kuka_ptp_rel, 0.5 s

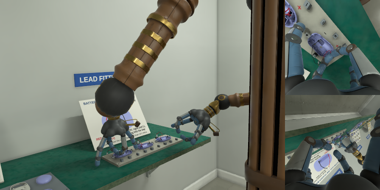R joints -38 -38 11 120 51 -37 -54, 378 -13 947, 45 71 -55, 29 46 84, 14, tips 0 -16 162, 146 0 157, 0 17 163, -146 0 157. L joints 74 39 -108 100 39 -85 37, 541 253 882, 0 -6 -100, -100 -2 0, 0, tips 0 7 163, 116 0 177, 1 -10 163, -115 0 177. Torso joints 599. Base. Camera -320 846 1302, 74 -66 -13, -67 -74 -4

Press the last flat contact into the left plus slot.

R: PTP_REL {A1 0.00, A2 -0.05, A3 -0.03, A4 -0.01, A5 0.03, A6 0.08, A7 -0.05}
R: GRIP(13.7)
L: PTP_REL {A1 0.09, A2 0.13, A3 0.10, A4 0.52, A5 0.11, A6 -0.41, A7 0.15}
